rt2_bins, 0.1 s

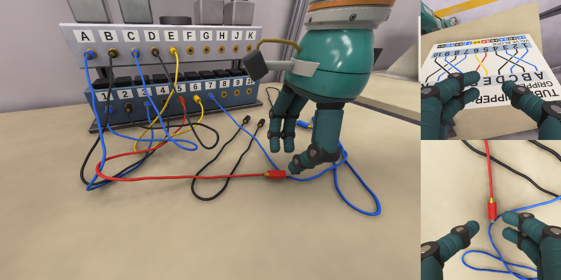R 309 -197 56, -1 1 -100, 94 -33 -1, 27, tips 0 -23 146, 12 22 147, -12 22 147. L 264 454 362, -1 1 -100, 30 95 1, 27, tips 0 22 146, 12 -21 147, -12 -21 147. Base. Head -20 35. Camera 191 -30 200, 77 -28 -58, -34 -94 0

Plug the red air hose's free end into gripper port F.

0 128 129 127 129 130 128 199 128 128 128 128 128 128 128 128 128 128 128 128 128 128 128 201 128 128 128 128 128 128 128 128 128 128 128 128 128 128
